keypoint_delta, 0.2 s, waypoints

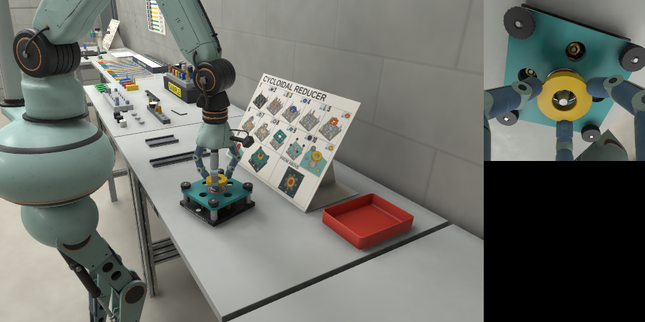R -66 419 813, -2 100 1, -87 -1 -50, 47, tips 0 -32 146, 28 16 146, -25 15 146. Base. Camera 1305, 0 42 91, 100 0 0

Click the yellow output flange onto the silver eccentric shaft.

R508501496473501499500498514t500531485i463478476m536480478 B500500500
